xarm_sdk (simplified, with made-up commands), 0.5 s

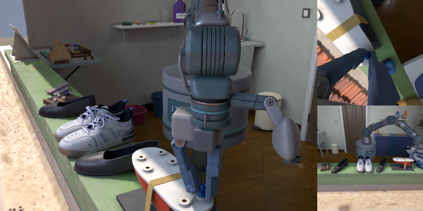R 632 367 143, -1 0 -100, -31 95 0, 13. Base. Camera 1060 598 470, -74 -59 -33, -62 79 -1
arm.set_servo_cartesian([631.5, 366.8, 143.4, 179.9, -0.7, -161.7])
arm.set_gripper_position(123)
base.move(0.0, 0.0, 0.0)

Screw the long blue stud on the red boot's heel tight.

arm.set_servo_cartesian([638.6, 364.4, 141.7, 180.8, 0.1, -229.5])
arm.set_gripper_position(87)
base.move(0.2, 0.1, 0.0)
